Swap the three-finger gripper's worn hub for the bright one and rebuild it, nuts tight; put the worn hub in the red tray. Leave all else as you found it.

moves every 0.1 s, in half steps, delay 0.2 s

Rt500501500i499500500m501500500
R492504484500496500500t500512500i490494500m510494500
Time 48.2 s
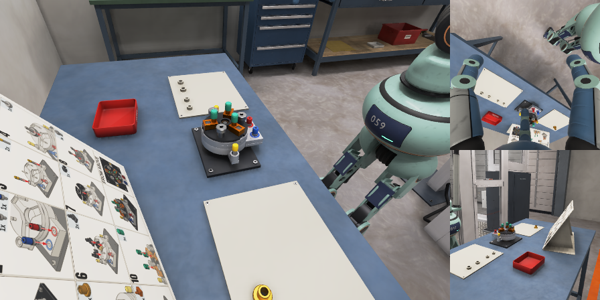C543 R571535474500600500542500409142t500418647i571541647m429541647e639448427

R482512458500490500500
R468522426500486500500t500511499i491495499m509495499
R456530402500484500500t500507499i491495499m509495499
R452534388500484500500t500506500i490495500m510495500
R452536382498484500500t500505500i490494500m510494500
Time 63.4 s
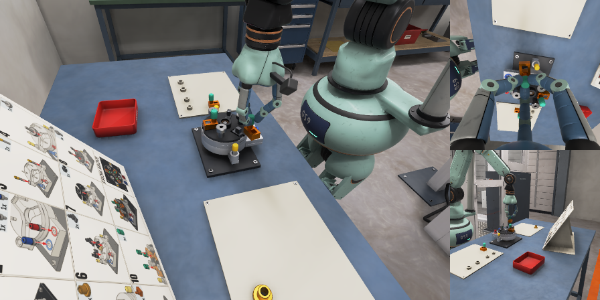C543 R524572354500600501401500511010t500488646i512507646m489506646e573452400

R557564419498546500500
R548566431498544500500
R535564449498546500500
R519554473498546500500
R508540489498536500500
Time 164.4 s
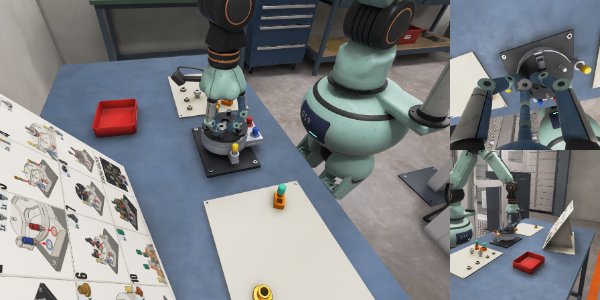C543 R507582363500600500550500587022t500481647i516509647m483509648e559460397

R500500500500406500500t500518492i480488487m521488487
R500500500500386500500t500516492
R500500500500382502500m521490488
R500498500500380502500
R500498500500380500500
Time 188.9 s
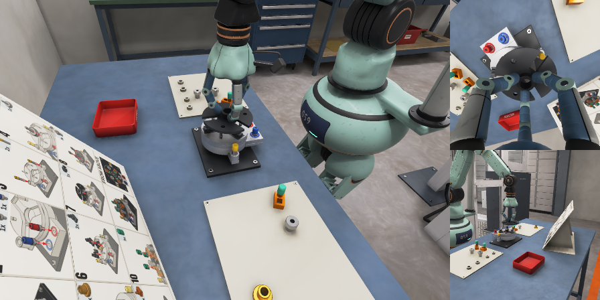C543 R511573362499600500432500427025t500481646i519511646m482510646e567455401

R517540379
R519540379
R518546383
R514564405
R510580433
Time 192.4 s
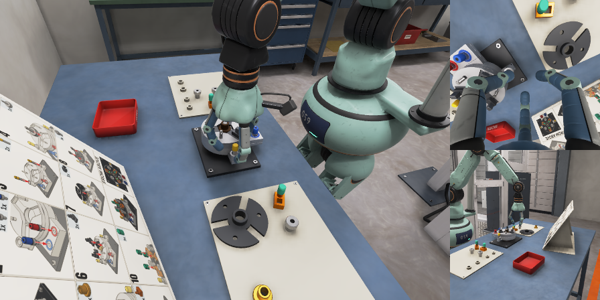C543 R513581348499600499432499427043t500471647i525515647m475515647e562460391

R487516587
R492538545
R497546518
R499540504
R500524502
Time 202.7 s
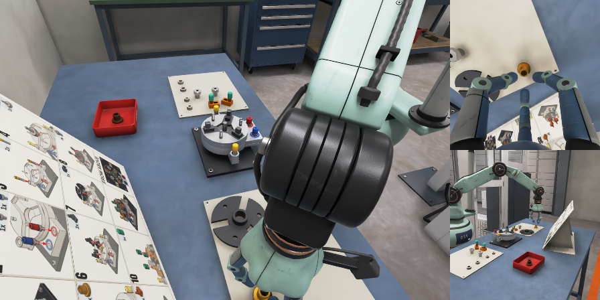C543 R525592281500600500432500427030t500477646i520512646m480511646e561492351

R502534502
R502536502
R502528500
R500522500
R500520500
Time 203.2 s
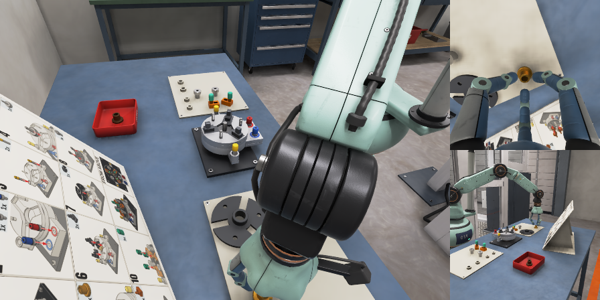C543 R525598282500600500432500427030t500477646i520512646m480511646e560494350

R500512500
hold
hold
Rt500504500i496498500m504498500
hold
Rt500504500i496498500m504498500
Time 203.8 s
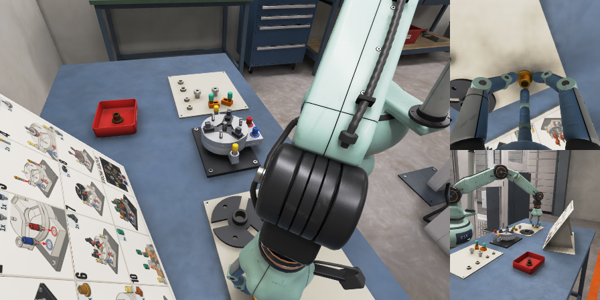C543 R525601282500600500432500427030t500477646i520512646m480511646e560496349

Rt500504500i496497500m504498500
Rt500504500i496497500m504498500
Rt500504500i496497500m504498500
Rt500499500i499500500m505498500
Rt500502499i496498498m504498498
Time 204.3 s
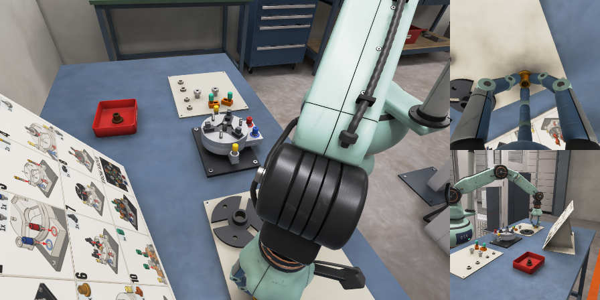C543 R525601282500600500432500427017t500483647i515508647m486508647e560496350

R500502500t500507496i490494494m509495494
Rt500512494i485491491m513492491
Rt500509496i488493494m510494494
hold
R500496500i490494495
R500486502
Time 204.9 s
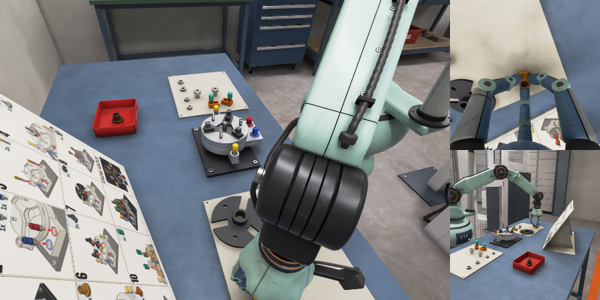C543 R525601282500600500432500427014t500484646i513508646m487507646e560497349

R499474506
R495462528
R490456555
R485458585t500509496i489493494m511494495
R481464606t500511495i487492492m512494493
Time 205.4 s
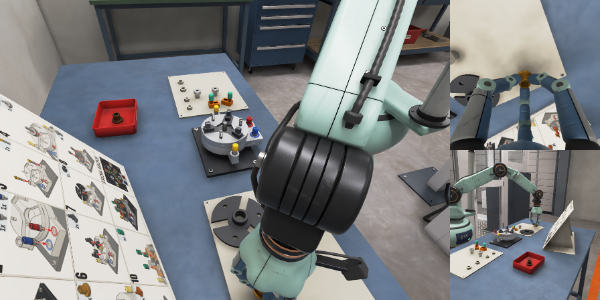C543 R525596284500600500432500427015t500484646i513508646m487507646e560492352

R480466616t500512494i486491491m514493492
R479468618i485490491m515492491
R479470620
R481470619
R480470616
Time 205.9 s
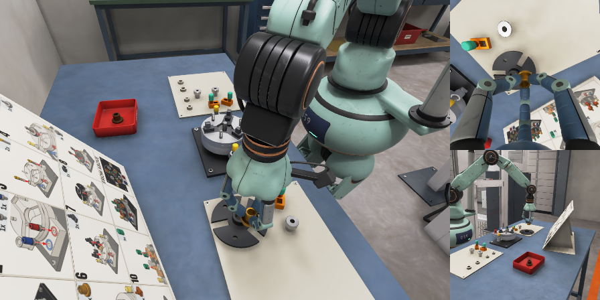C543 R520587312499600499432499427014t500484646i513507646m488507646e560473370

R480470616
R480470616i484493492m514490492
R480470616
R479470618
R478474612
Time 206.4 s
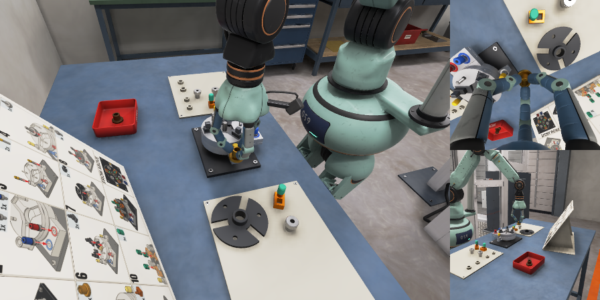C543 R514579344500600499432499427014t500484646i514506646m488508646e563460390

R482496594
R487516575
R491528541
R495528515
R500518502
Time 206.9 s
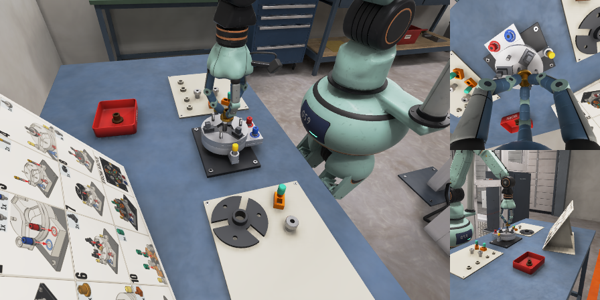C543 R510576371500600499432499427014t500484646i513507646m487507646e566455403

hold
hold
hold
Rm515490491
hold
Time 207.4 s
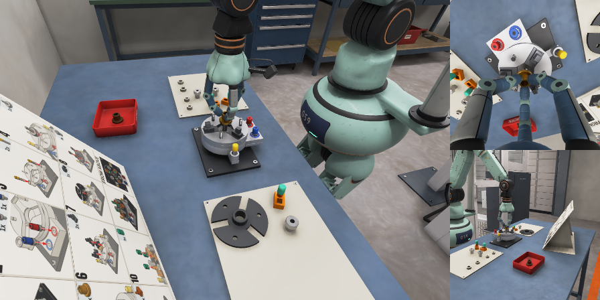C543 R509580373500600500432500427014t500484646i513507646m487507646e563456402

hold
R498506500
R498512498
R498514498
R500514500
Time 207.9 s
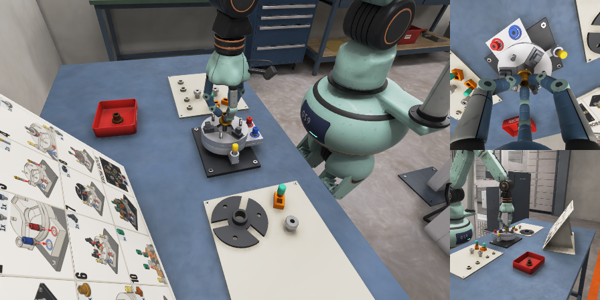C543 R509581373500600500432500427014t500484646i513507646m487507646e563456402

R500512500
R500512500
R500514500
R500514500
R500512500
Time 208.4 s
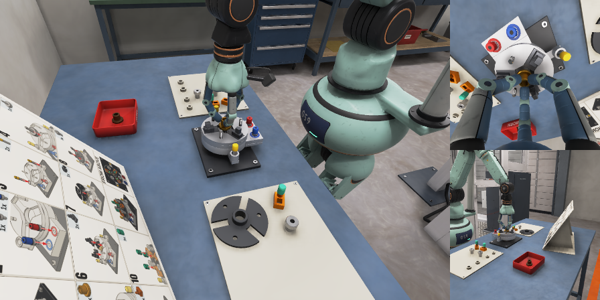C543 R509584373500600500432500427014t500484646i513507646m487507646e561458401

R500512500
hold
hold
R500504500t500509496i489495494m511492493
R500502500t500503499i496498498m504497498
Rt500499500i501500500m499501500
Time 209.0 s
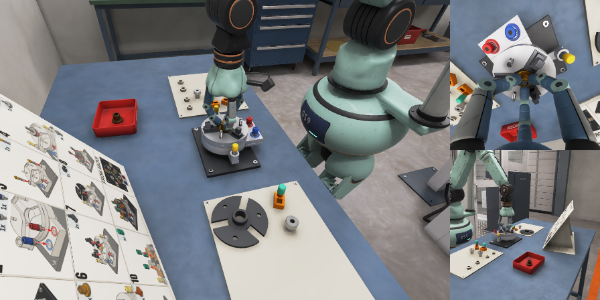C543 R509587373500600500432500427014t500484646i513507646m487506646e559459400

Rt500497500i503501500m497502500
Rt500495500i504503500m496502500
Rt500486500i513508500m488508500
Rt500489500i511507500m490507500
Rt500493500
Ri503502500m497502500
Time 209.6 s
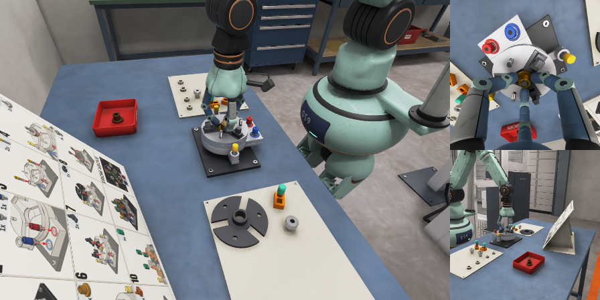C543 R509587373500600500432500427032t500474646i520511646m479511646e559459400

hold
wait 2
R500496500
R500484500
R500468498
R501444492
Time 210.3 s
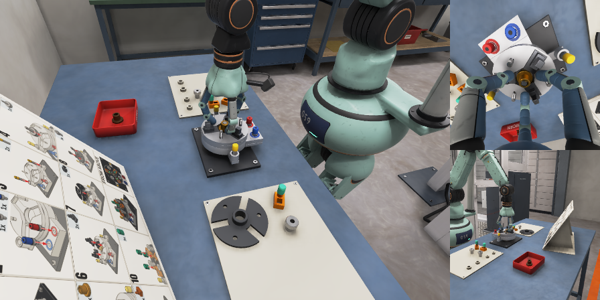C543 R509586373500600500432500427043t500470646i526515646m475515646e559459400

R504432476
R509452435
R515486393
R516514373
R519526369
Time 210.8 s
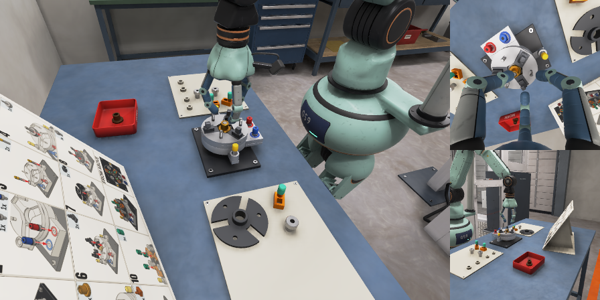C543 R511574363499600500432499427043t500470646i526515646m475515646e566455401

R520530372
R520532376
R516542385
R514552399
R509554437
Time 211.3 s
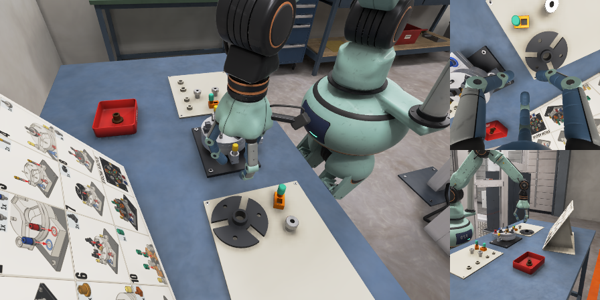C543 R516581329500600501432500427043t500470646i526515646m475515646e561464382

R504546474
R501528494
hold
hold
hold
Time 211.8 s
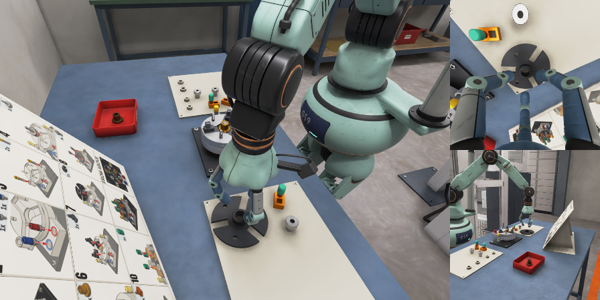C543 R518592317500600500432500427043t500470646i526515646m475515646e558474371

hold
R500520500500502500500
R500538498500504500500
R498540498500504500500
R498532498
R500526500500502500500
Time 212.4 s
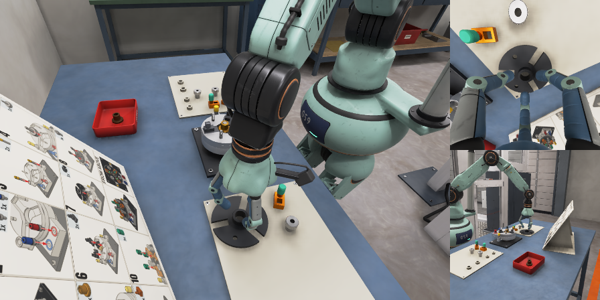C543 R518597317500600500430500428043t500470646i526515646m475515646e557476369

R502522502
R500512500
hold
hold
hold
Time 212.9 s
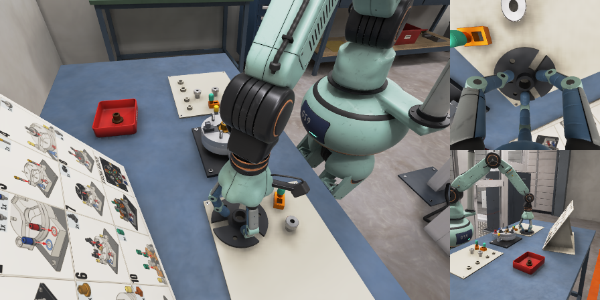C543 R518602316500600500430500429043t500470646i526515646m475515646e555480367

Rt500504500i497498500m504498500
hold
Rt500504500i497498500
Rt500504500i497498500m504498500
Rt500504500i497498500m504498500
Rt500504500i497498500m504498500
Rt500504500i497498500m504498500
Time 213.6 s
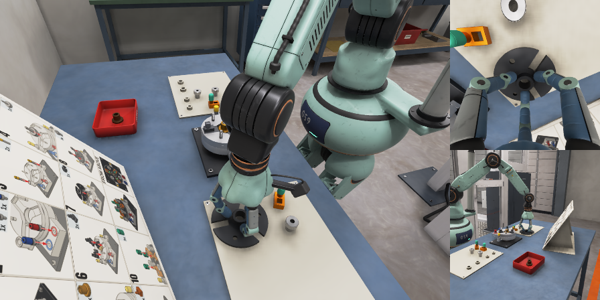C543 R518602316500600500430500429033t500476646i522512646m479512646e555480367

Rt500499500i496498500m499500500
Rt500501500i499500500m501499500
Rt500506498i493496497m509495496
R500494500t500512495i487493493m515491492
R500480500t500512495m515491492
R499458506i487493493m514492493
R498436514500498500500i487493494
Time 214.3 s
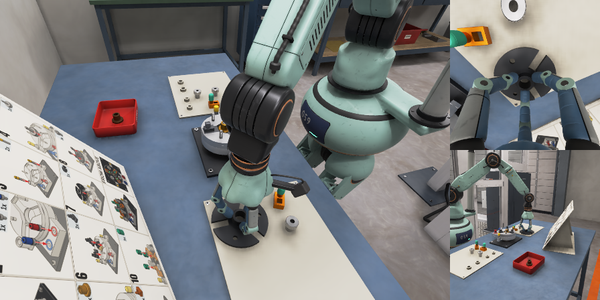C543 R518602316500600500430500429027t500479646i519511646m482511646e555479367

R495426540t500511495i486492493m514492493
R489428573t500513494i484491492m516490491
R485438597t500514493i483490491m518489490
R483446611500498500500t500515493i482490490m519489489
R484452615
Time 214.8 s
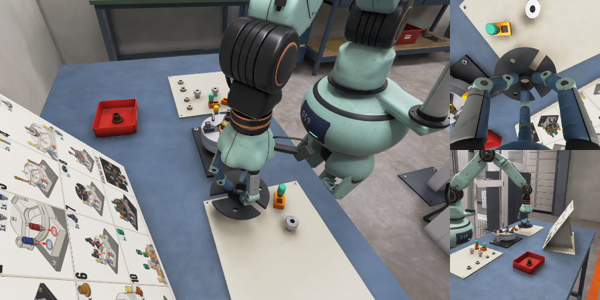C543 R516586325500600500430500428026t500479646i519510646m482510646e559469377

R484456613
R484458615
R483460619
R486482603502498498500
R489520573
